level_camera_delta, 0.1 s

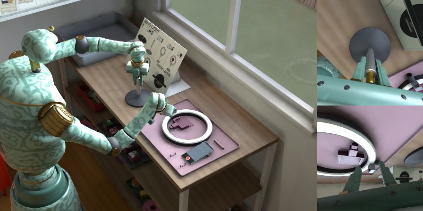R 37 1442 1659, 23 82 53, -92 0 40, 42. L -109 1418 1882, 0 100 0, 97 0 -23, 21. Base. Camera 2328, 0 64 77, 100 0 0

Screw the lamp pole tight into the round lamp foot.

R500500500 L501502500501553501479 B500500500
